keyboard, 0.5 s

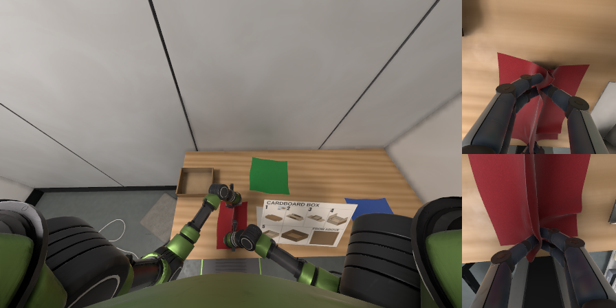R 11 927 72, 0 100 0, 100 0 0, 0, tips 0 -7 146, 12 5 147, -12 6 147. L 11 928 264, 0 100 0, 100 0 0, 0, tips 0 8 145, 12 -2 147, -12 -3 147. Base. Camera 971, 0 83 56, 100 0 0

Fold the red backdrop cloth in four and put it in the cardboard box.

R> d4 r56 w7 q5 l2 L> a13 r55 w5 q4 l2
